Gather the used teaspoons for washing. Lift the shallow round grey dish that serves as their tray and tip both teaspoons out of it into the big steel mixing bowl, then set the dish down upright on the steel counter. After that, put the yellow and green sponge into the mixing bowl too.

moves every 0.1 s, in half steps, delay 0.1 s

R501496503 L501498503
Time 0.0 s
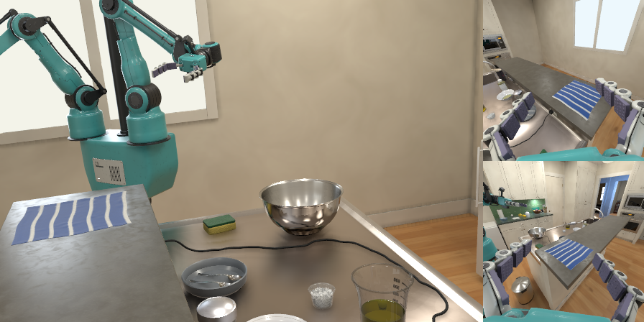C515 R277540655586517452449522417116e292485750 L439536654449520416414485549116e386473737

R501502503 L501502503
R501514503e499518497 L501514503e500516500
R501530503e499536497 L501530503e499534502
R501548503e499550497 L501548503e500550500
R501558503e495556496 L501558503e507552498
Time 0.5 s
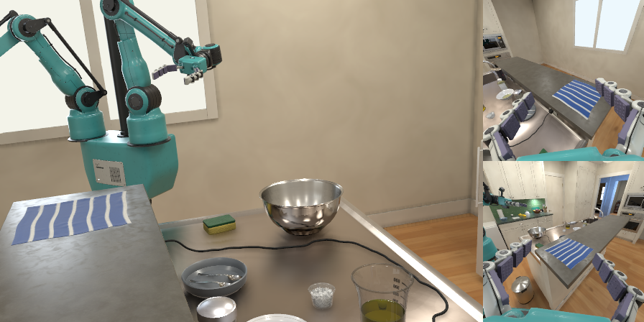C515 R278543655586517452449522417116e291487750 L439539654449520416414485549116e387475737

R501560503e495556496 L501558503e509550497
R501552503e497554497 L501552504e504550499
R501548503e498552499 L501548504e500550500
R501546504e498552499 L501548504e499550502
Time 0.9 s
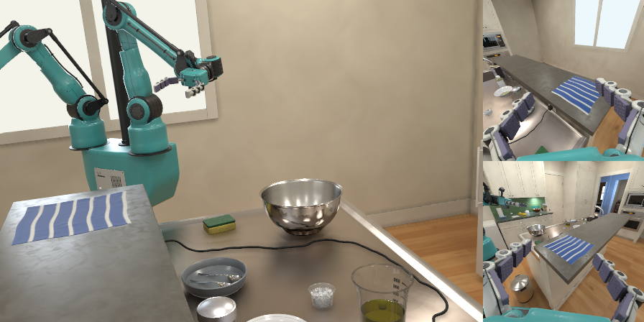C515 R278554655586517452449522417116e291497750 L439549654449520416414485549116e388484737

R499546504e498552499 L501548503e500550500
R499546502e498552499 L501546503e499550502
R501538503e502548501 L501538503e492552504
R501524503e503540503 L499526502e488544504
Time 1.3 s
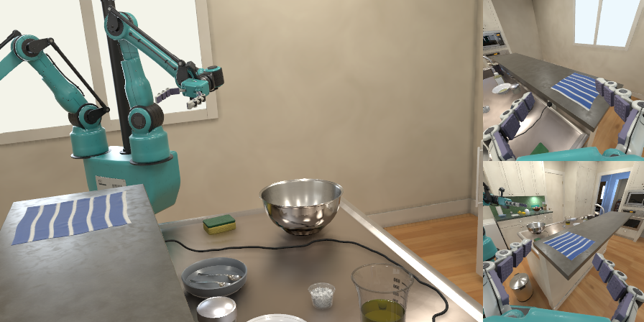C515 R277563655586517452449522417116e291506750 L439558654449520416414485549116e388493737

hold
hold
L501496503
R501500503
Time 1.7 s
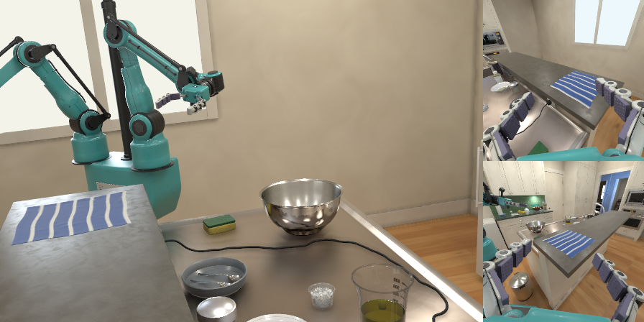C515 R277566655586517452449522417116e292511750 L438562654449520416414485549116e386499738

hold
hold
L501500492
L499506478499502496500
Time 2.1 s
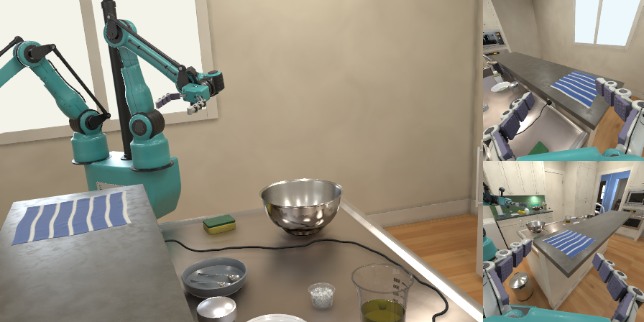C515 R278566655586517452449522417116e292511750 L438562654449520416414485549116e386499737

L491520457501510485500
L482538439501518473500
L479558430503528459500
L477574429502534448500
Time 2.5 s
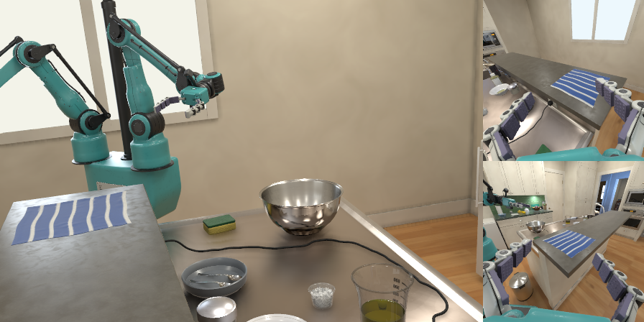C515 R277566656586517452449522417116e292511750 L437565647447524419416491553116e391498737

L483582429504538442500
L491586432503538440500
L504586432503538440500
L514586433503538440495
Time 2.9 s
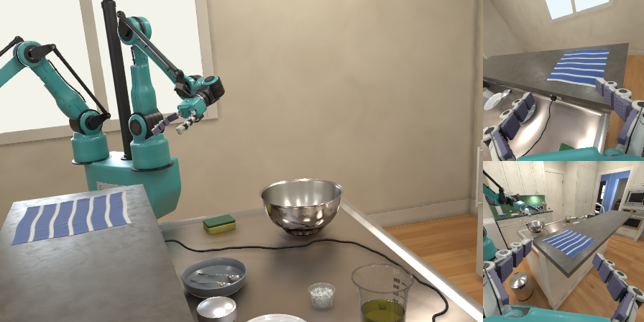C515 R278566655586517452449522417116e292511750 L434579634441544432430515570116e402498731

L525582430504538438500
L534578429504538438482
L543574426504538438500
L550570424503538440477
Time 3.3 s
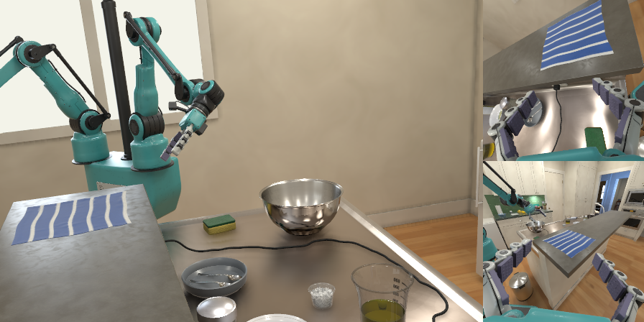C515 R278566655586517452449522417116e292511750 L437595621447566447459535584101e412500720

L560564421503538440500
L568558417503538440473
L575550413503538440500
L580544411503538440478
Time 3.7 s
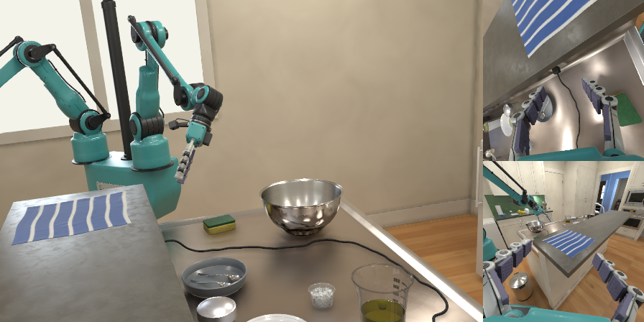C515 R278566655586517452449522417116e292511750 L447607607463584459495542591067e419504707

L583538407503536440500
L586536404502536442490
L587532402500536443500
L588532401502536444500
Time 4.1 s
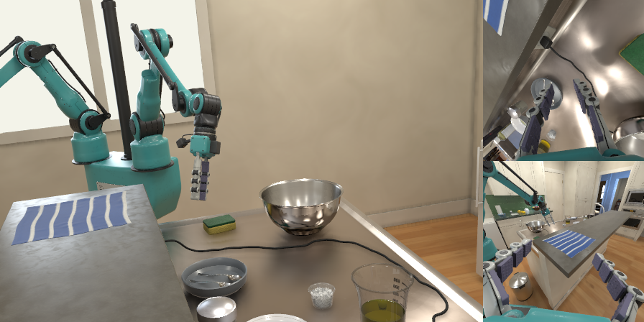C515 R278566655586517452449522417116e292511750 L462616590487594468530535589038e423511692

L587536402501534446500
L581544407500530449500
L562558426499522464500
L540568448499512478500
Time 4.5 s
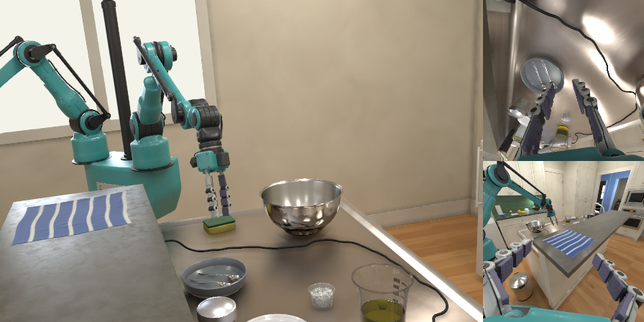C515 R278566655586517452449522417116e292510750 L477623572510595469558519579038e427522678

L520562473
L510544489
L503522499
hold
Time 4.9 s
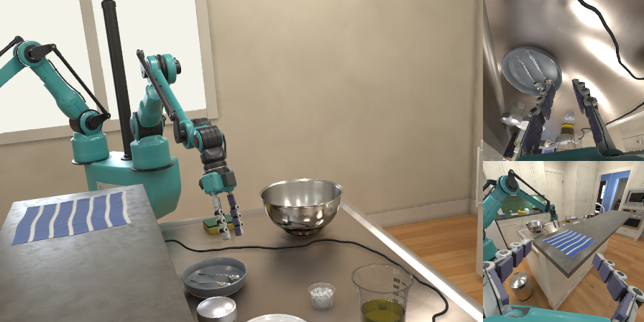C515 R278566655586517452449522417116e292510750 L482634564518593468564514576038e430531670

hold
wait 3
L501494504
L500490506
hold
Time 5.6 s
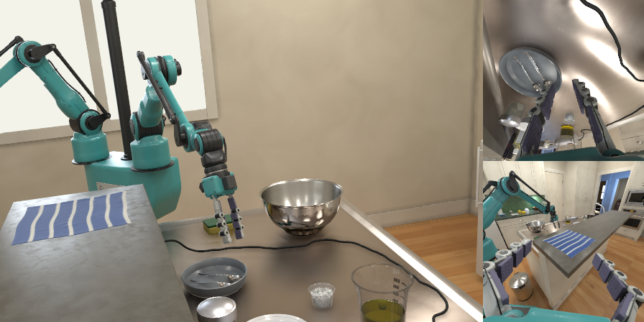C515 R278566655586517452449522417116e292511750 L482636564518593468564514576038e430532670

hold
hold
L499498502
L499510497
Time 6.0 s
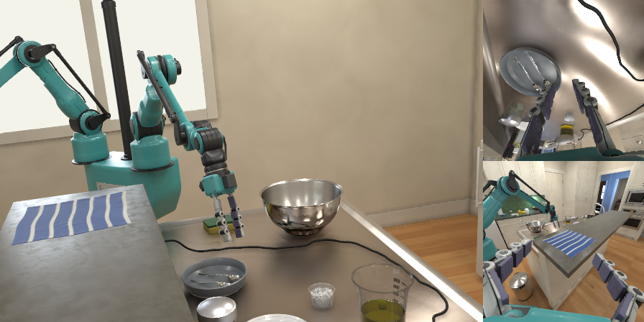C515 R278566655586517452449522417116e292511750 L483635564518593468564514576038e430532670

L497524491
L496550482
L494568479
L495568484
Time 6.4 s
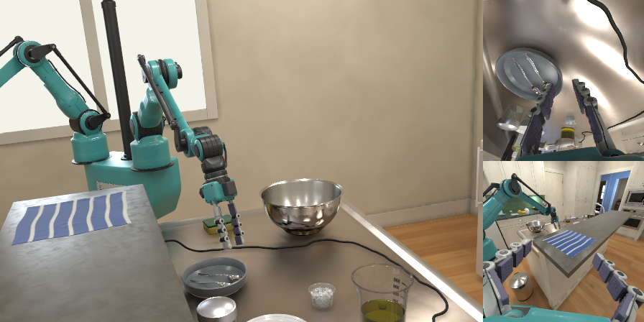C515 R278566655586517452449522417116e292510750 L482641562518593468564514576038e431535668

L496554492
L497532501
L499514504
L499502504
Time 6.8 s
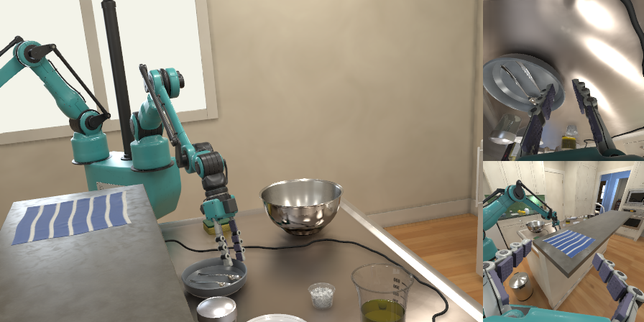C515 R278566655586517452449522417116e292510750 L482651560518593468564514576038e432542664

L499498502
L499498502500500500462
hold
hold
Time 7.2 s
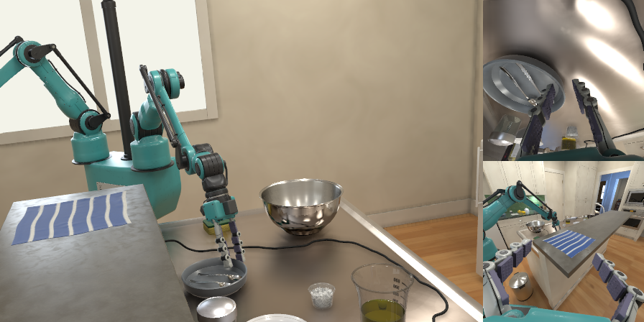C515 R278566655586517452449522417116e292510750 L482652560518593468564514576038e432542663

hold
hold
hold
hold
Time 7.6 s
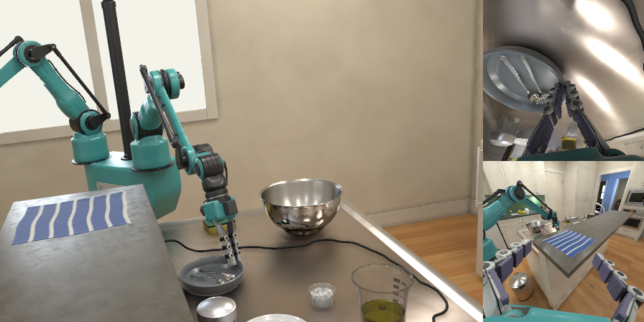C515 R278566655586517452449522417116e292511750 L482652560518593468564514576006e432542663

hold
L499488502
L501476504
L504446508
L510418516
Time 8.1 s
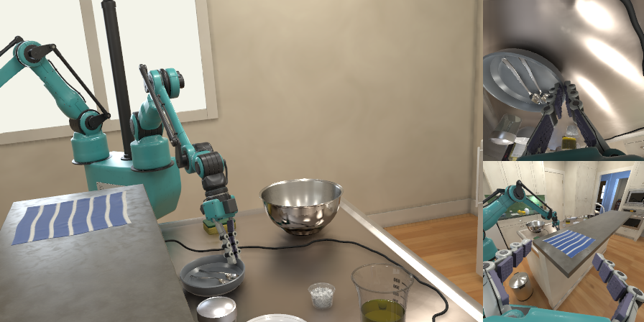C515 R278566655586517452449522417116e292511750 L482650560518593469564513576006e432542663

L525396532
L544390552498502499500
L563400571498504499500
L574412581497504501500
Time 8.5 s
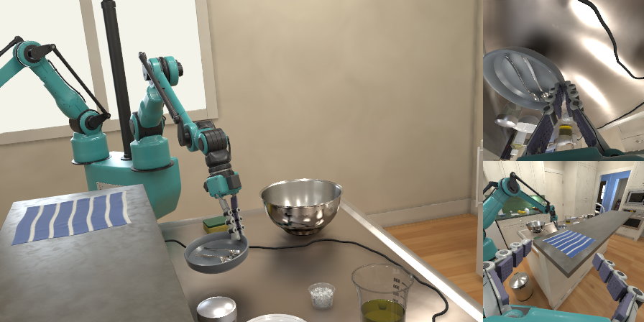C515 R278566655586517452449522417116e292510750 L487633566518593469564513576006e432533670

L579422587497504501500
L580426588497506501500
L580430590498506499500
L581432592500506500500
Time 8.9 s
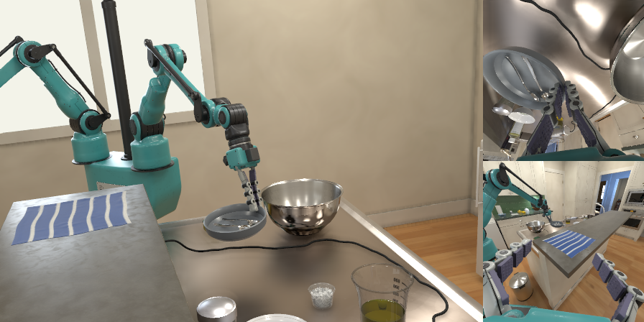C515 R278566655586517452449522417116e292511750 L501620581516593468567514573006e434523681

L581436592500506500500
L585440593500506500500
L586448596498506499500
L587454598501506498500
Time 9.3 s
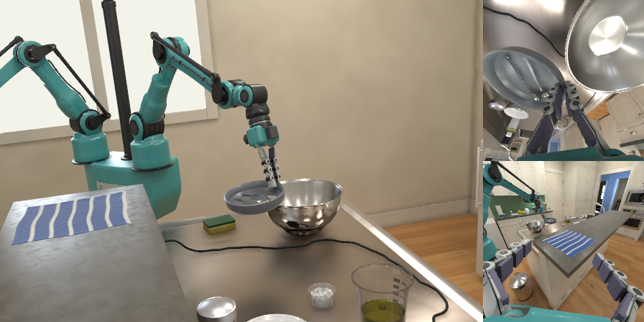C515 R278566655586517452449522417116e292511750 L516610597515593468570513570006e438518691

L587460598504506493500
L589464601511506487500
L591470602515506480500
L593476602518506477500
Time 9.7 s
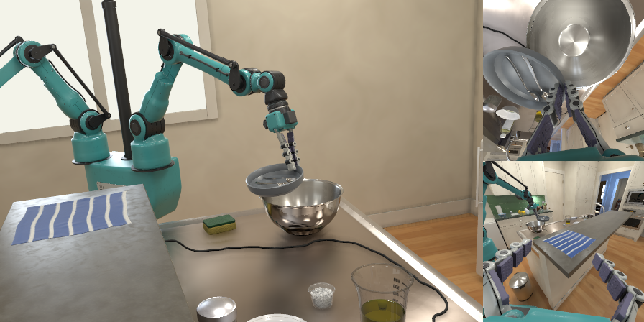C515 R278566655586517452449522417116e292511750 L532604614519594471573506568006e441516698

L593482602521504475500
L591488602520504479500
L582492590514504484500
L569494578510502489500
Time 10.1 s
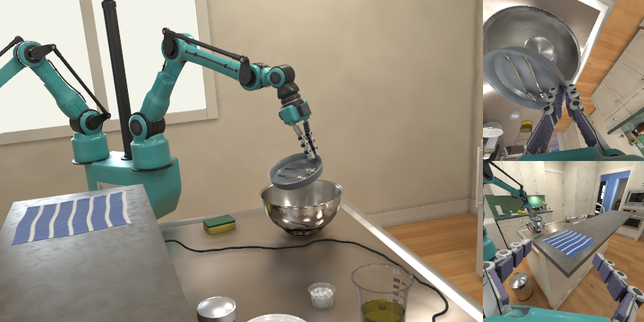C515 R278566655586517452449522417116e292511750 L548602631531593482575488565006e443516702

L549494556
L532494538503500497500
L515494520
hold
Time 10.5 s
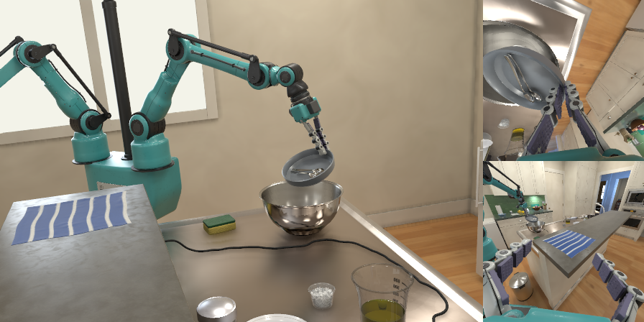C515 R278566655586517452449522417116e292511750 L557602641535593485575482563006e447517704

hold
hold
L497490501501500498500
L496484501504500493500
L492476497514500484500
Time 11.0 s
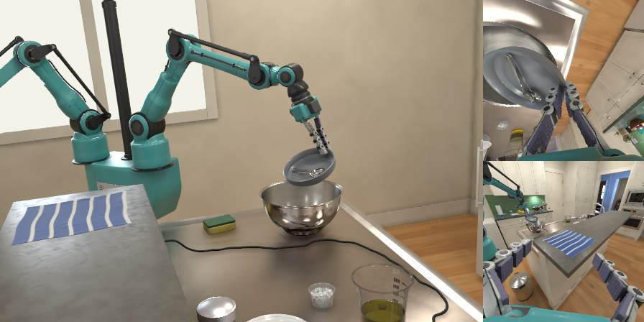C515 R278566655586517452449522417116e292511750 L557601641536592486575481563006e447517704

L488468492521500475500
L484462486525500468500
L481462481528500467500
L480462479528500465500
